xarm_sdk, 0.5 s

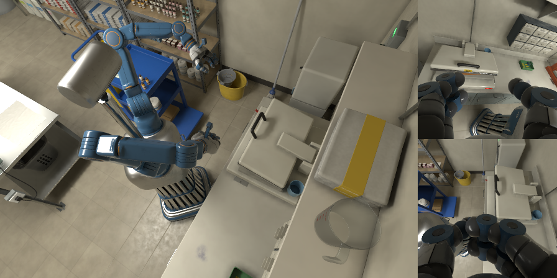R 343 -233 1576, 47 49 -73, 68 -73 -4, 0, tips 0 -27 116, 15 -14 96, -15 -14 96. L 436 185 1543, 44 -74 -51, -70 -64 33, 58, tips 0 41 116, 15 -40 117, -15 -40 117. Camera 297 -636 2383, 3 45 -89, 96 -26 -9
right.set_servo_cartesian([343.0, -233.4, 1576.1, -176.6, -42.8, 40.9])
right.set_gripper_position(0)
right.move_thumb(0.0, -26.9, 115.9)
right.move_index(15.2, -13.6, 96.0)
right.move_middle(-15.2, -13.6, 96.0)
left.set_servo_cartesian([435.6, 185.0, 1543.0, 147.1, -52.8, -20.2])
left.set_gripper_position(433)
left.move_thumb(0.0, 40.9, 115.6)
left.move_index(15.2, -40.1, 117.1)
left.move_middle(-15.2, -40.1, 117.1)

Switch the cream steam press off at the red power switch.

right.set_servo_cartesian([413.1, -200.0, 1518.5, -181.8, -23.5, 49.9])
right.set_gripper_position(4)
right.move_thumb(0.0, -27.7, 116.4)
right.move_index(15.2, -19.8, 88.0)
right.move_middle(-15.2, -19.8, 88.0)
left.set_servo_cartesian([468.4, 183.7, 1498.1, 153.1, -40.5, -7.8])
left.set_gripper_position(487)
left.move_thumb(0.0, 44.8, 116.1)
left.move_index(15.2, -43.2, 117.4)
left.move_middle(-15.2, -43.2, 117.4)
